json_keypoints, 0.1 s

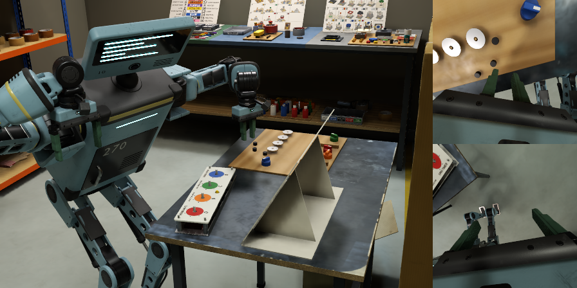R 337 -317 264, 0 -1 -100, 0 -100 1, 109. L 322 396 76, -1 0 -100, -21 -98 0, 28. Base. Camera 1480 -999 776, -64 67 -37, 74 67 -4
{"right": {"points": [337.3, -316.0, 383.9, 336.6, -252.3, 263.4, 337.1, -381.6, 264.5]}, "left": {"points": [322.9, 396.0, 196.5, 317.1, 372.6, 76.5, 327.4, 419.9, 76.5]}, "base": [0.0, 0.0, 0.000]}

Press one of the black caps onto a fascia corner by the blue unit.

{"right": {"points": [337.6, -315.7, 383.9, 336.8, -252.1, 263.3, 337.3, -381.4, 264.5]}, "left": {"points": [305.7, 440.5, 185.5, 302.7, 416.4, 65.5, 307.8, 464.5, 65.5]}, "base": [0.0, -0.1, 0.000]}
